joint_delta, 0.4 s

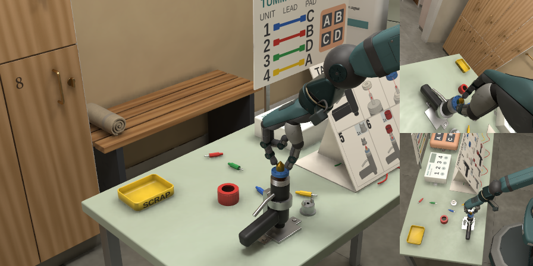R joints -20 -6 125 24 0, 472 163 165, 0 0 -100, 94 34 0, 8, tips 15 30 124, 15 62 125, 6 44 73. Torso joints 488. Camera -244 815 704, 75 -49 -44, -57 -82 -5

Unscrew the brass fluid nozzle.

R499506506488501503t500499501i500504501m500500502
